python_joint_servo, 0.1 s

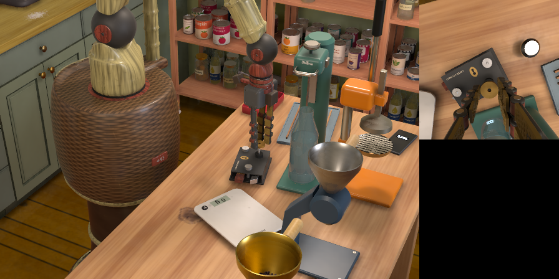R joints -21 6 40 107 0 28 17, 446 164 91, 0 0 -100, -8 100 0, 32. Torso joints 262. Camera 1482 -1096 1116, -59 61 -53, 72 70 -1
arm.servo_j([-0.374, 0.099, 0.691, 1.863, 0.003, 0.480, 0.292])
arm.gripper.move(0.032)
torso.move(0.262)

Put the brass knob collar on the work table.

arm.servo_j([-0.432, 0.048, 0.680, 1.902, -0.001, 0.503, 0.466])
arm.gripper.move(0.029)
